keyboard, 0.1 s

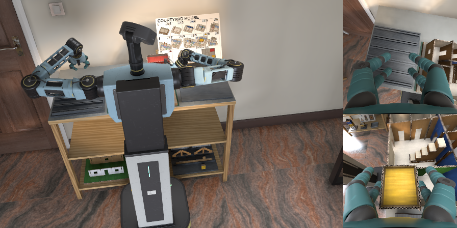R -97 1161 1652, -69 71 -15, -10 10 99, 106, tips 19 -61 131, 19 61 131, -19 48 134, -19 -48 134. L -578 1046 1685, -15 85 51, 96 0 29, 35, tips 19 26 131, 19 -26 131, -19 -26 131, -19 26 131. Base. Camera 1307, -3 65 76, 100 4 0

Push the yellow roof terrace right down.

R> w2 x1
